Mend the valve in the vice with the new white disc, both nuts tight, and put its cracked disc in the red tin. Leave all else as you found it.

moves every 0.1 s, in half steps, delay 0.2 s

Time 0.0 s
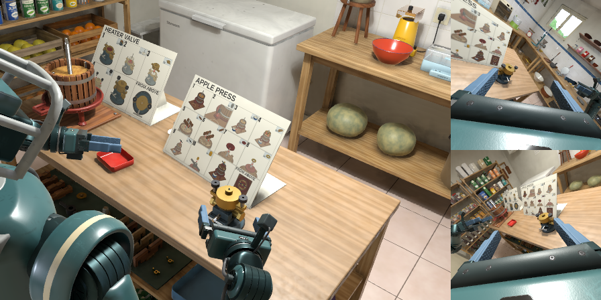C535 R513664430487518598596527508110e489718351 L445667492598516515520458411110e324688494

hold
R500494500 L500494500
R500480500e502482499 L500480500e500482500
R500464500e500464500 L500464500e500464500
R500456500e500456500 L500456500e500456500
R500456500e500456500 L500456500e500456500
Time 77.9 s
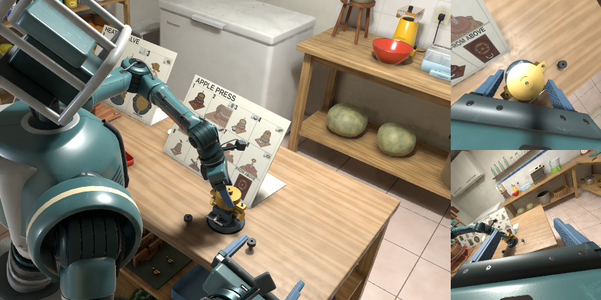C535 R530652388552518583579527445110e461706342 L519717509541591501503500400087e444650558

hold
hold
L500500500500500500460
L500502500500500500460
L500502500500500500460
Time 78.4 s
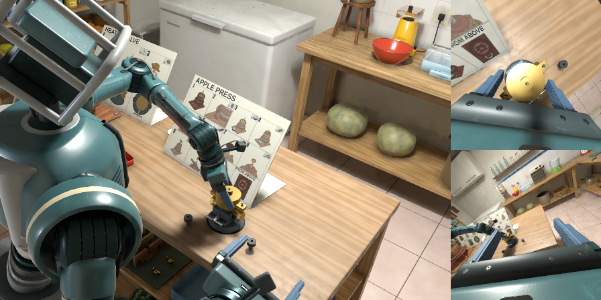C535 R530652388552518583579527445110e461706342 L519717508541591501503500400085e444649558

L500500500500500500460
L500500500500500500490
L500500500500500500490
L500490500500500500490
L500472500
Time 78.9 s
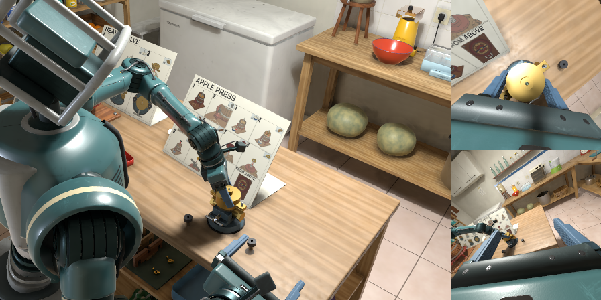C535 R530652388552518583579527445110e461706342 L519718508541591501503500400071e444650558

L500456500
L498450501
L499448503
L496450502
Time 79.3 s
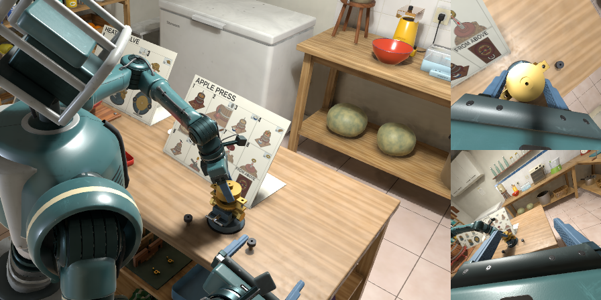C535 R530652388552518583579527445110e461706342 L518710509541591501503500400071e444646559

L481460515
L456474537
L436496554
L428518561
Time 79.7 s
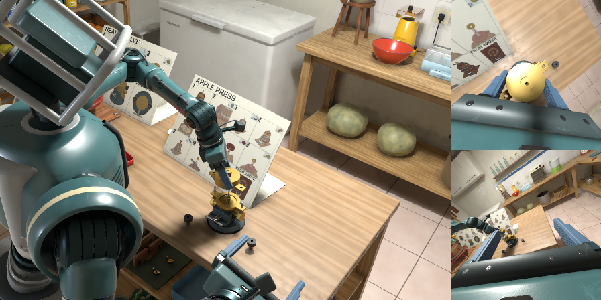C535 R530652388552518583579527445110e461706342 L514701512541591501503500400071e437642562

L429536558
L431546554
L437554551
L439564548
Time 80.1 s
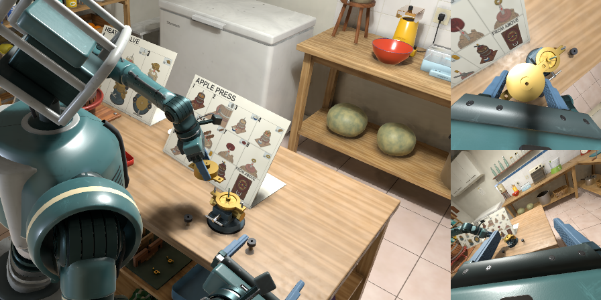C535 R530652388552518583579527445110e461706342 L498708525541591501503500400071e415645567

L446572544
L456578537
L468578526e485512497
L481572515e502512499
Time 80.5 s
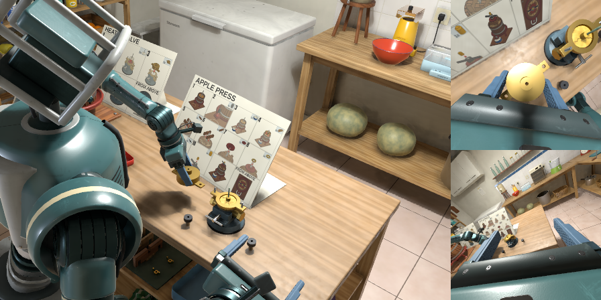C535 R529652388552518583579527445110e461706342 L486724535541591501503499400071e402648567

L491556505e513512500
L496536502
L498520501
L500512500
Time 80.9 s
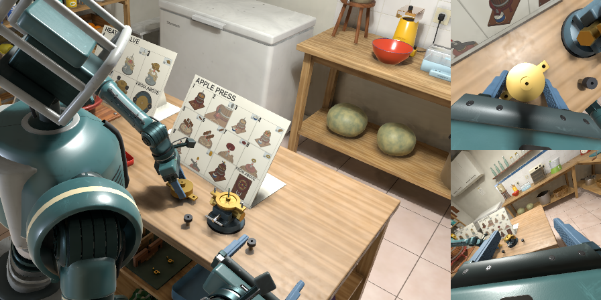C535 R530652388552518583579527445110e461706342 L483737536541591501503499400071e403650567

L502508499
L500504500
hold
hold
L500504500500498500517
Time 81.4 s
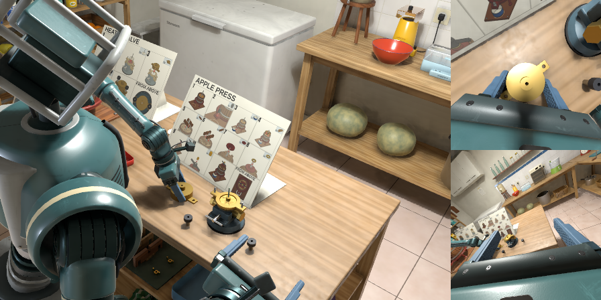C535 R529652388552518583579527445110e461706342 L483739536541591501503500400071e404651567

hold
hold
hold
hold
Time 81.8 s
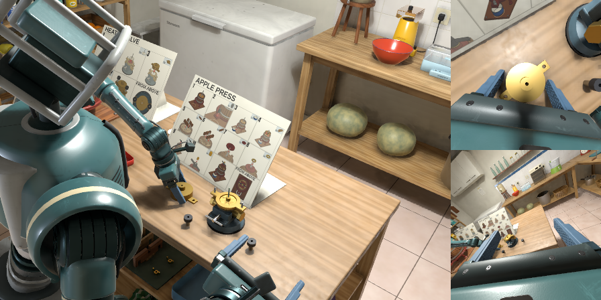C535 R530652388552518583579527445110e461706342 L483739536541591501504500400088e404651567

hold
L498492501
L498476501
L504462495
L512456489
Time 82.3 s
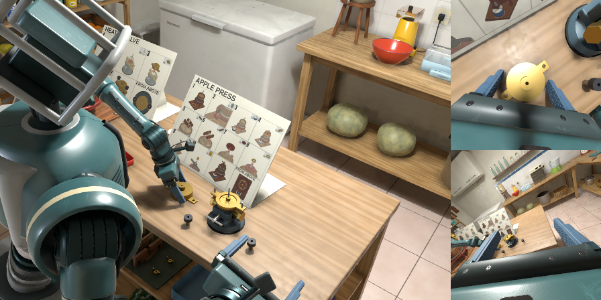C535 R530652388552518583579527445110e461706342 L483737537541591501504500400088e403650567

L527454479
L548448463
L562448449
L566450445
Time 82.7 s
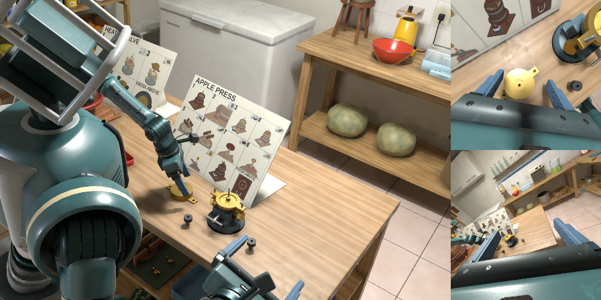C535 R529652388552518583579527445110e461706342 L489726532541591501504500400088e407649567

L568452444
L569454443
L568456444
L566456445e585484473
